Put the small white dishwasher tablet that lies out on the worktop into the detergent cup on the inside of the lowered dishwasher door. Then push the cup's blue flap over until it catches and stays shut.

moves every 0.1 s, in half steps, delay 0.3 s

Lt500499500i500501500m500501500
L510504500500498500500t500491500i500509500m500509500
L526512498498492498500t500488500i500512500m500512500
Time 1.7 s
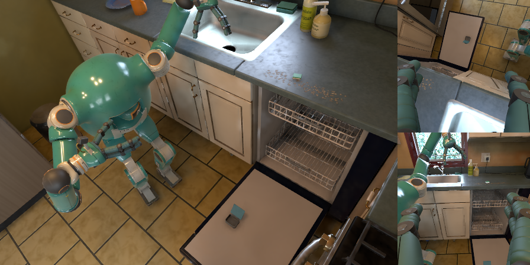C550 R413663392566507574575497434126t500425646i512574647m488574647e341723367 L488650497504590457413524543126t500575645i512426647m488426647e461647572

L548524496495484497500t500489500i500511500m500511500
L568534497495478495500t500491500i500511500m500511500e511520506
L585540496495472493500t500493500i500511500m500511500e517524503
L590544493493468493500t500494500i500511500m500511500
L588544492493466495500t500494500i500511500m500511500
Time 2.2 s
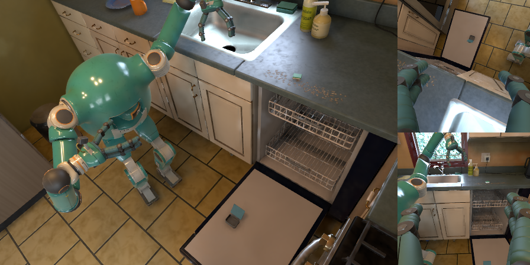C550 R413663392566507574575497434126t500425646i512574647m488574647e341723367 L498654497510589456410527533106t500562646i512439647m488439647e462650572

L584540492493464495500t500494500i500511500m500511500
L578538493493464495500t500493500i500511500m500511500
L572534494491464495500t500492500i500511500m500511500
L566532493491464495500t500491500i500512500m500512500
L562532492491464495500t500491500i500512500m500512500
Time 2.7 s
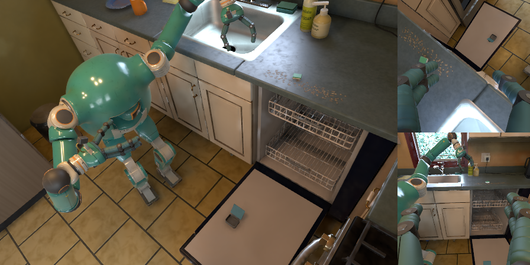C550 R413663392566507574575497434126t500425646i512574647m488574647e341723366 L521665494528585456405532502080t500553646i512456647m488456647e464651572

L555532491491464497500t500491500i500505500m500505500
L551530492489466498500t500491500i500505500m500505500
L550530494489466498500t500489500
L548530494488466500500t500498499i500504499m500504499
L545532493488466500500t500490498i500510498m500510498
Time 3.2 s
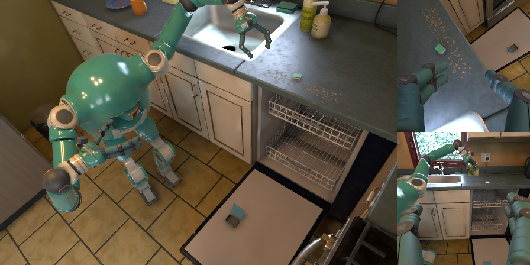C550 R413663392566507574575497434126t500425646i512574647m488574647e341723366 L538674492543581461411533469055t500540646i512468647m488468647e466650570

L545532493488466500500t500497499i500502499m500502499
L543534493486466500500t500489498i500506499m500506499
L543534493486466498500t500499501i500496501m500496501
L541536493486468498500e522508486
L539538494486470500500
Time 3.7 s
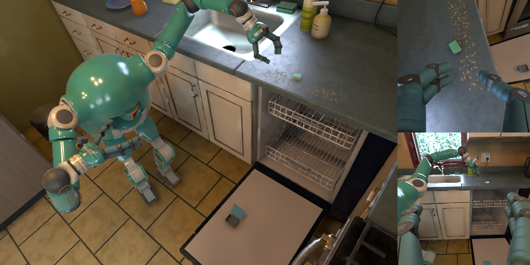C550 R413663392566507574575497434126t500425646i512574647m488574647e341723366 L551683491555577467425527439039t500530645i512475646m488475646e470649566

L534532496488476500500
L524524498492482499500
L512512498496490499500
L504506499
hold
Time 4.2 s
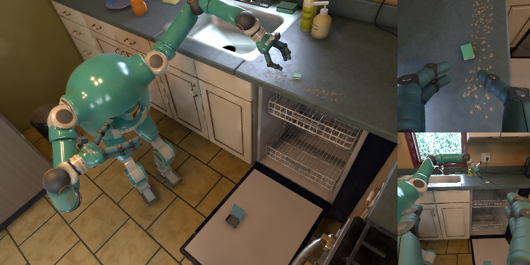C550 R413663392566507574575497434126t500425646i512574647m488574647e341723367 L560691490562574473443519420042t500530646i512471647m488471647e475650562

hold
L504500497
L514502490
L529506479
L542510469
L549514464
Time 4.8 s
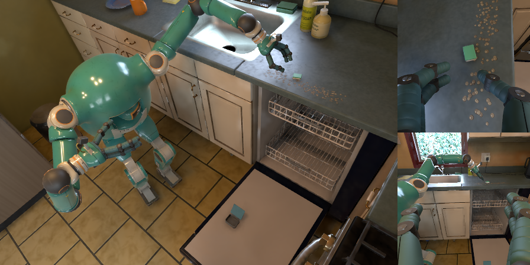C550 R413663392566507574575497434126t500425646i512574647m488574647e341723367 L561692489563573474444519419042t500530646i512471647m488471647e477651561

L538524471
L523530482
L511528492498500498500
L504526497
L500514500
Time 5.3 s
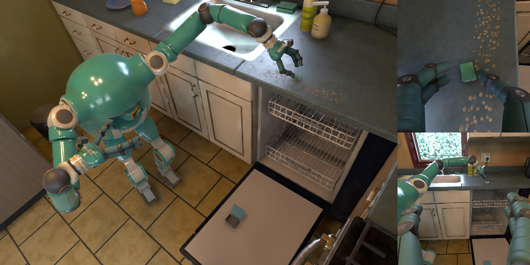C550 R413663392566507574575497434126t500425646i512574647m488574647e341723367 L571696482562574474444519419042t500530646i512471647m488471647e487660553

hold
hold
L500504500t500496500i500504500m500504500
L500500500t500488500i500512500m500512500
Li500512500m500512500
Li500508500m500508500
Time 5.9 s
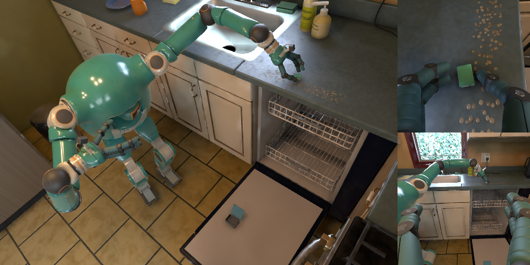C550 R413663392566507574575497434126t500425646i512574647m488574647e341723367 L572700481563573473444518419040t500529645i512472647m488472647e487660554

Lt500496499i500504499m500504499
Lt500492497i500505498m500507498
Lt500488495i500508497m500510496
hold
Lt500489496i500506498m500512496
